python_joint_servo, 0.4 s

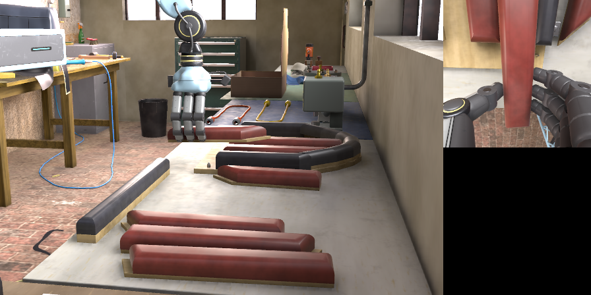R joints -90 54 -35 111 51 33 99, 347 527 98, 3 -4 -100, 21 -98 5, 39, tips 0 -32 174, 30 29 177, 0 31 177, -30 32 177. Torso joints 724. Camera 1007 -845 394, -38 90 -22, 92 39 0
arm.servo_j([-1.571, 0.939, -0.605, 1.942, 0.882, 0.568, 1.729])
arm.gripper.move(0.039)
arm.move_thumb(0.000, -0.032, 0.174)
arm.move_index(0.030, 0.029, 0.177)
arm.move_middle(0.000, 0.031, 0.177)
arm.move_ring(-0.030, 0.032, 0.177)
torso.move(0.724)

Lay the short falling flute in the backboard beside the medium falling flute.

arm.servo_j([-1.529, 1.008, -0.574, 1.891, 0.918, 0.592, 1.729])
arm.gripper.move(0.024)
arm.move_thumb(0.000, -0.006, 0.165)
arm.move_index(0.030, 0.016, 0.174)
arm.move_middle(0.000, 0.016, 0.173)
arm.move_ring(-0.030, 0.014, 0.172)
